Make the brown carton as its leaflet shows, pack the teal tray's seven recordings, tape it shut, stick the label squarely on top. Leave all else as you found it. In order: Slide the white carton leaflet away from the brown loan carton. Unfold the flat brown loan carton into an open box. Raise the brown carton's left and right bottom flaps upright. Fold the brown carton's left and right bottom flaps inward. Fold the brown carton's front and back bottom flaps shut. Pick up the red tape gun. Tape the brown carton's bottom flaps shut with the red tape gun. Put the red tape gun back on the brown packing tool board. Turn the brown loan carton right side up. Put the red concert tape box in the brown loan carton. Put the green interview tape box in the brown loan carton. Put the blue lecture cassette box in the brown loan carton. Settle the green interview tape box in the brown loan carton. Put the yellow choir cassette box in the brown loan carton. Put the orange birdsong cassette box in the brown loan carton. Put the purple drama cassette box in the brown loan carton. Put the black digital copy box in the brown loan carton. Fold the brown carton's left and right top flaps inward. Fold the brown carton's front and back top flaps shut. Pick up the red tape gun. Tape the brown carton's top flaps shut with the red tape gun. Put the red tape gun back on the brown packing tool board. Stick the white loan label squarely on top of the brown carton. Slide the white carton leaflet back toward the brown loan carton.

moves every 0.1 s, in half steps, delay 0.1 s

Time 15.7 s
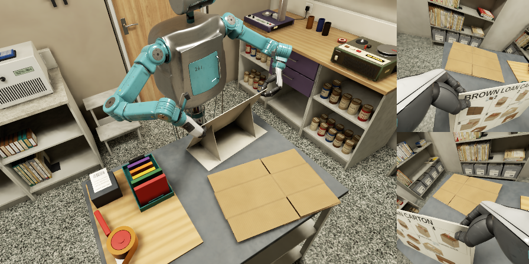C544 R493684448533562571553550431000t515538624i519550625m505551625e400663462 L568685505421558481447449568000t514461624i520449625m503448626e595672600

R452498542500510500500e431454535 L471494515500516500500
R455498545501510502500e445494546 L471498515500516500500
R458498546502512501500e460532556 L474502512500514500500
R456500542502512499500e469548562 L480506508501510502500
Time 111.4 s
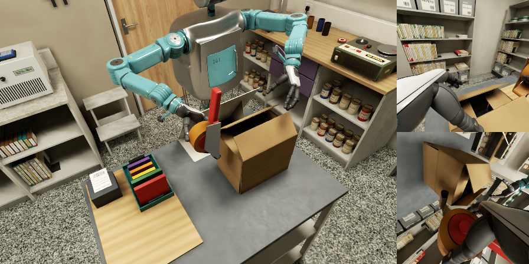C544 R494660408530529409589525538096t516490623i522610620m505609625e406634490 L571658452440574470456500590096t515512623i521396625m504394625e612626558

R518548518504500493500 L500580500t500491502i500503501m500503500
R514538512 L500566500t500489502i500508501m500509500
R511518507501500498500 L500544500i500511500m500501500
R508506506 L501534502t499498500i500505500m500501500
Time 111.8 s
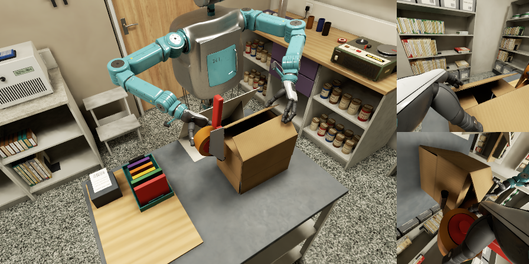C544 R497670412532530410590520538096t516490623i522610620m505609625e406635489 L571674451440574470455500590092t516506624i521400626m505397625e611633557

R506504505 L499534502t499496501i500495499m499501501
R505504503 L500536500t499495501i500494500
R507506502501500498500 L500538500t498492501i500499501m498506501
R507508504 L500540500t498493501i500503501e497514497
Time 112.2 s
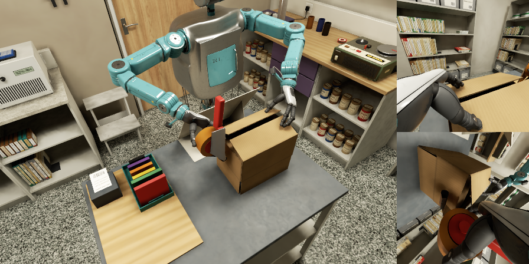C544 R498672413532530410590519538096t516490623i522610620m505609625e407636489 L571679452440574469455501589087t517501625i521400626m506398625e611637557

R505508503 L498540501t498493500i500503500m498504500e496512495
R504504501 L498532501t498493500i500503500
hold
Lt498491500i500504500m497506501
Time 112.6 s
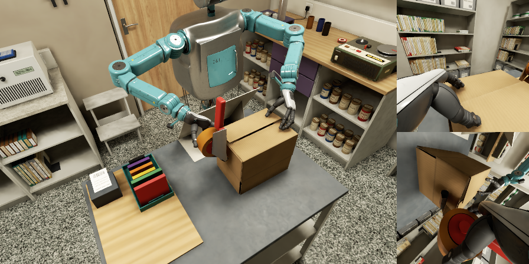C544 R500673414532530410591518538096t516490623i522610620m505609625e407637488 L572683451440574469456502590079t518497625i521405627m507400624e611639557

Lt498490500i500504500m497507501
hold
Lt497490500i500503500m497508501
hold
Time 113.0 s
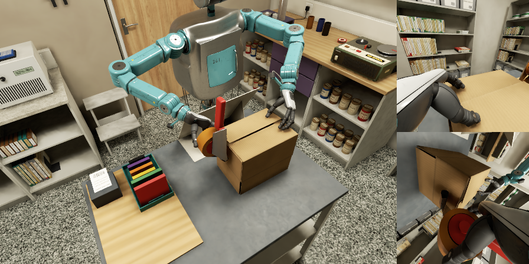C544 R500673414532530410591518538096t516490623i522610620m505609625e407637488 L572684451440574468455502589072t519493625i521409627m507400624e611639557

R501500498 Li500503500m497509501
hold
Lt496497499
Lt496499499i500499499
Lt496502499i500498499
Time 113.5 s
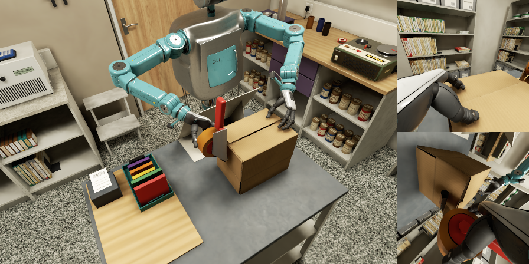C544 R500673414532530410591518538096t516490623i522610620m505609625e407637488 L572684451441574468455503589067t519489625i521413627m507401624e611639557

Lt496503500m497508501
Lt496503500
Lt496503500i500499500m497506501
Lt496503500i500499500
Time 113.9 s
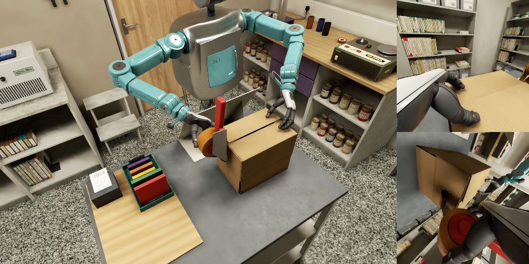C544 R500673414532530410591518538096t516490623i522610620m505609625e407637488 L572684451441574468455503589069t519492625i521411626m507404624e611639557

Lt496504500i500498500m497504501
R509500503499502498500
R520498511498504499500
R529498514 Lt496503499
